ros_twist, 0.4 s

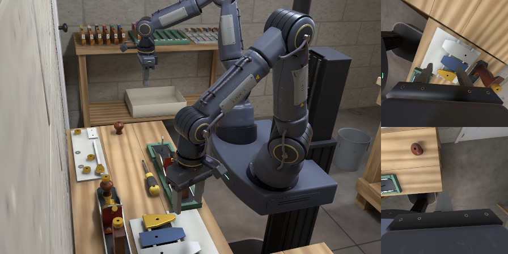R 353 -415 1031, 0 0 -100, 0 -100 0, 0. L 396 303 994, 0 -2 -100, 92 40 -1, 58. Base. Camera 651 1018 1612, -29 -83 -47, -95 30 6

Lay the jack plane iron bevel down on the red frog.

right_twist: {linear: {x: 0.000, y: 0.000, z: 0.000}, angular: {x: 0.00, y: 0.00, z: 0.00}}
right_gripper: {position: 0.000}
left_twist: {linear: {x: 0.012, y: 0.067, z: -0.052}, angular: {x: 0.02, y: 0.02, z: 1.48}}
left_gripper: {position: 0.058}
cmd_vel: {linear: {x: 0.000, y: 0.000}, angular: {z: 0.000}}
